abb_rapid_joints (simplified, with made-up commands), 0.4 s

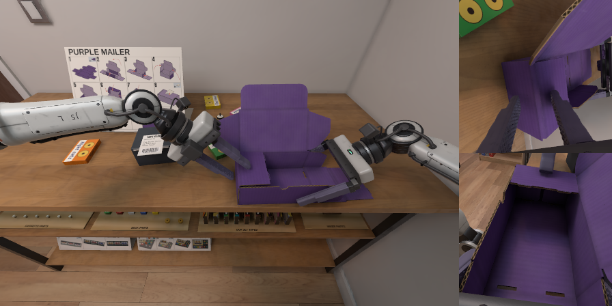R joints 64 52 -68 82 -52 73 -80, 485 -145 19, -10 81 -58, 99 13 0, 125. L joints 91 47 -94 108 -68 46 -121, 463 19 72, 9 -70 -70, 9 -70 71, 48. Torso joints 284. Base. Head 6 43. Camera 153 8 419, 73 7 -68, 10 -99 0
T_ROB_R: MoveAbsJ [63.8,52.1,-68.5,82.3,-52.4,72.6,-79.7], v10, fine, tool0;
T_ROB_R: g_MoveTo 125.1;
T_ROB_L: MoveAbsJ [91.2,46.6,-94.0,107.5,-68.3,45.9,-121.2], v10, fine, tool0;
T_ROB_L: g_MoveTo 48.1;
Set_torso [284.2];
Set_base [0.0,0.0,0.0];
Set_head [5.8,42.9];

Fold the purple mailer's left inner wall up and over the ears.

T_ROB_R: MoveAbsJ [63.5,52.1,-68.3,82.0,-52.0,72.7,-80.1], v10, fine, tool0;
T_ROB_R: g_MoveTo 119.3;
T_ROB_L: MoveAbsJ [95.3,42.1,-96.2,106.2,-71.4,49.7,-115.1], v50, fine, tool0;
T_ROB_L: g_MoveTo 40.0;
Set_base [0.0,-0.1,0.0];
